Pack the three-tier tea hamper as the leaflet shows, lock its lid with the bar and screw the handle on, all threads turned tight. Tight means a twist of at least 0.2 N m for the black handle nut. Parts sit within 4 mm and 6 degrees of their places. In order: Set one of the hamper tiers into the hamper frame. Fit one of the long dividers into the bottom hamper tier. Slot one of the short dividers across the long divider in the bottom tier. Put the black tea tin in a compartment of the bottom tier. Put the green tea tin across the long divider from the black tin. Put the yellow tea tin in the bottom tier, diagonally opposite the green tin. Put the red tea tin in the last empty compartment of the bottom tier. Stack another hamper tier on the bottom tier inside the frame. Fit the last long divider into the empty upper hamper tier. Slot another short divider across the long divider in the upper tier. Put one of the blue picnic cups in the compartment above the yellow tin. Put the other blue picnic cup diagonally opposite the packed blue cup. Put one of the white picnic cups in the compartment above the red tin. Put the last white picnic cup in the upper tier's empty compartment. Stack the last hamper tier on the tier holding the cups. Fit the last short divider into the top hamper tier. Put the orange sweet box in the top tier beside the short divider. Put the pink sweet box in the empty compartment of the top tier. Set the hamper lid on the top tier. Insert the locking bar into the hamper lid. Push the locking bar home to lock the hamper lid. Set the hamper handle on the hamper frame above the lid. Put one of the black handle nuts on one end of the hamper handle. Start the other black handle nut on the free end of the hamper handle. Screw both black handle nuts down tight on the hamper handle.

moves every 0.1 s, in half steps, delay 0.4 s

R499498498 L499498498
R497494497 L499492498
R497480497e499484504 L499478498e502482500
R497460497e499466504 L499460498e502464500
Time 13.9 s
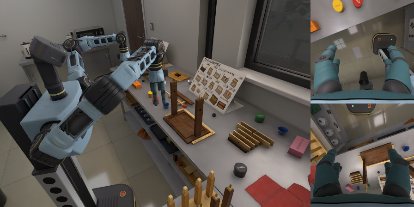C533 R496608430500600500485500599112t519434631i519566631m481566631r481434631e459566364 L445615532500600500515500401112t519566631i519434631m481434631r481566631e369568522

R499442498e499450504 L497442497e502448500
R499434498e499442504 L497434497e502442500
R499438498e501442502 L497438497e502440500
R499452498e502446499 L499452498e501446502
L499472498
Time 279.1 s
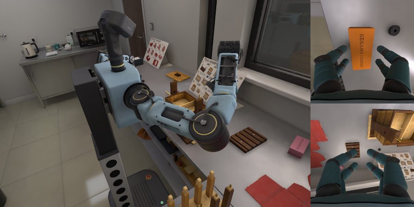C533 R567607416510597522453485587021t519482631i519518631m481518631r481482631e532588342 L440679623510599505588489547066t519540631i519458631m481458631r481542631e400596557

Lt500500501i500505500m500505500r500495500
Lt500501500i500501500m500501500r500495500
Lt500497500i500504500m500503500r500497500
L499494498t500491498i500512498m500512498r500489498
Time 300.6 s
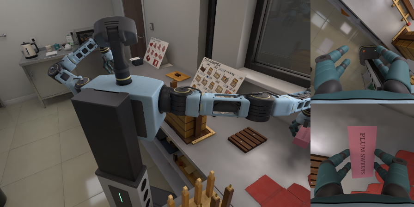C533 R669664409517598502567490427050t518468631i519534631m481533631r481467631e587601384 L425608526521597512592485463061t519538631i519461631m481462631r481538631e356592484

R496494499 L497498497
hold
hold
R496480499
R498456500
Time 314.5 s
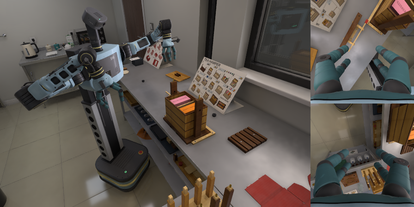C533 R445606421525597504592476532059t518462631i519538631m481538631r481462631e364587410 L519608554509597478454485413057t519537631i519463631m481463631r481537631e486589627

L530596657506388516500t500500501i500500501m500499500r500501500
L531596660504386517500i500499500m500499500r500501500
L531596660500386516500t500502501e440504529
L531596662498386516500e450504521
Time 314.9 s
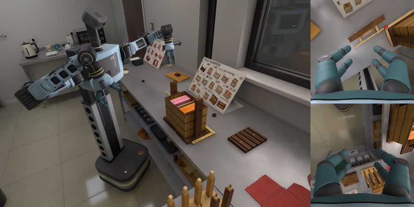C533 R445606422525597504591475532059t518462631i519538631m481538631r481462631e364587410 L523620573512598487500487401050t519533631i519467631m481467631r481533631e475592637

L531594662496386516500e461504515
L530596664495386513500e473502510
L530596664493386513500e486502505
L530598664491386510500e498506501
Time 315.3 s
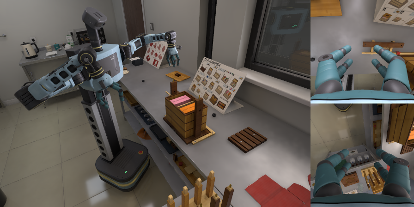C533 R445606421525597504591475532059t518462631i519538631m481538631r481462631e364587410 L528635598507600494557491419050t519533632i519467631m481468631r481532631e463593643

L531596662488386507500
L531596662488386505500
L529596659487388503500
L527594651487394501500
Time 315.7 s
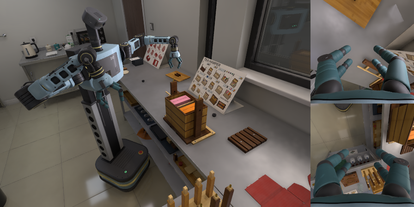C533 R445606422525597504591475532059t518462631i519538631m481538631r481462631e364587410 L534650622503600493594495466050t519533631i519467631m481467631r481533631e458593645

L522584621492416498500
L514568586497442497500
L509544547501468496500
hold
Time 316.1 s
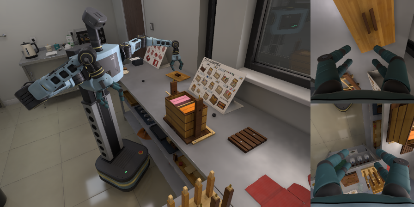C533 R445606422525597504591475532059t518462631i519538631m481538631r481462631e364587410 L539665647504599486597500526050t519533631i519467631m481467631r481533631e461594644

L502508507
hold
hold
hold
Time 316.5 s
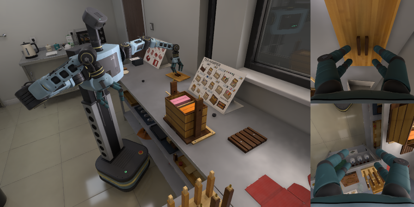C533 R446606422525597504592476532059t518462631i519538631m481538631r481462631e364587410 L541676660508599485584501554050t519533631i519467631m481467631r481533631e469597640

L498498500
hold
hold
L497496497
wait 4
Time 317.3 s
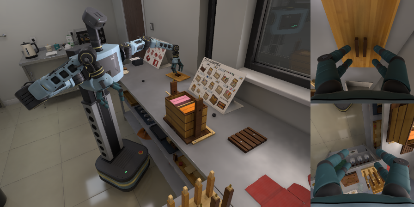C533 R445606422525597504592476532059t518462631i519538631m481538631r481462631e364587410 L542676660509599486583500556050t519533631i519467631m481467631r481533631e470597640

L497518497t500495499i500505500m500505500r500495500
L497536495
L495548495t500495499
L497546497t500495500i500505500m500505500r500495500
L497532497i500505500m500504500r500495500
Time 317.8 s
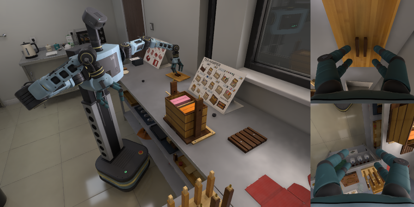C533 R445606422525597504592476532059t518462631i519538631m481538631r481462631e364587410 L542676660509599486583500555050t519533631i519467631m481467631r481533631e470597640

Lt500496500m500504500r500495500
L498506500t500496500i500505500m500504500r500495500
Lt500496500m500504500r500495500
Lt500496500i500505500m500504500r500495500
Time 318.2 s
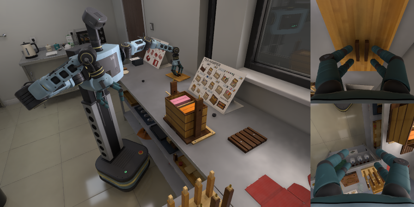C533 R446606422525597504592476532059t518462631i519538631m481538631r481462631e364587410 L541682659509599486583500555040t519528631i519471631m481472631r481528631e472598638

Lt500501500m500504500r500501500
Li500505500m500499500r500501500
L497500497498500500500
L497484489i500505500m500499500
